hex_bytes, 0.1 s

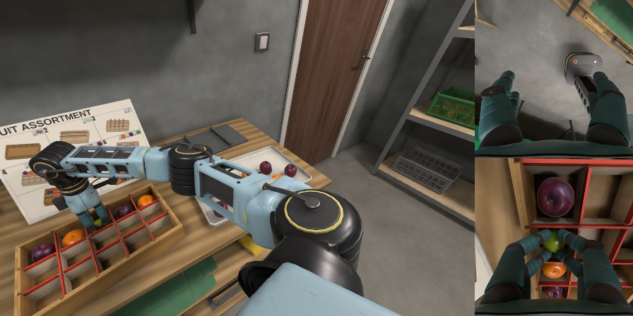R -402 500 350, -1 100 0, 67 1 -75, 6, tips 19 -11 131, 19 12 132, -19 11 131, -19 -12 131. L -415 260 -302, 0 100 0, 46 0 89, 112, tips 19 66 131, 19 -66 131, -19 -66 131, -19 66 131. Base. Head -62 38. Camera 557, 0 61 79, 100 0 0

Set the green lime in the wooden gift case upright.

7FD7FE7E6800800800CBA8007808008008997F380088080080076A7FD800800800800800800000800800800800800800800800800800800800800800800800800
